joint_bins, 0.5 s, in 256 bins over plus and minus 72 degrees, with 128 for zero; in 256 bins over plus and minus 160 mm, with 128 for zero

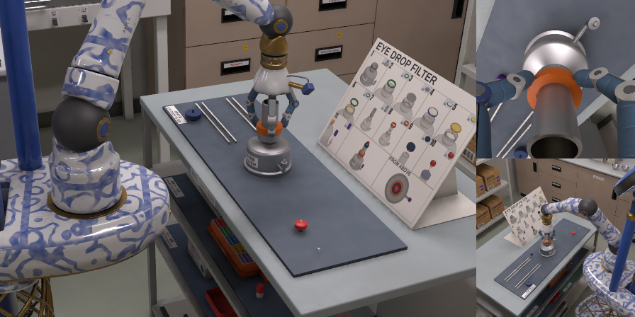R joints -55 32 -40 100 24 57 168, 482 195 120, 0 0 -100, -95 -30 0, 54, tips 0 -34 146, 29 14 146, -34 18 147. Torso joints 488. Base. Camera 103 -1398 949, 16 86 -49, 98 -17 2

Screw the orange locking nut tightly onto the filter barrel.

125 129 124 128 131 129 126 109 128 116 130 143 128 131 114 142 132 128 128 128 128
